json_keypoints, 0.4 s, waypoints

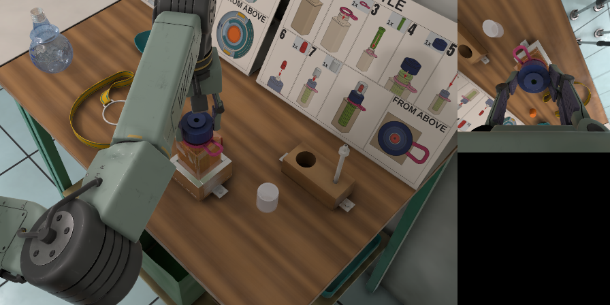R 641 -33 164, 0 0 -100, -93 36 0, 54. Camera 386 -564 863, 31 51 -80, 86 -52 0
{"arm": {"points": [640.9, -32.5, 283.9, 675.3, -45.9, 164.0, 606.6, -19.3, 163.9]}}

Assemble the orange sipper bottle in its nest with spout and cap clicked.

{"arm": {"points": [641.4, -31.6, 281.9, 681.4, -47.4, 162.0, 601.4, -16.3, 161.9]}}
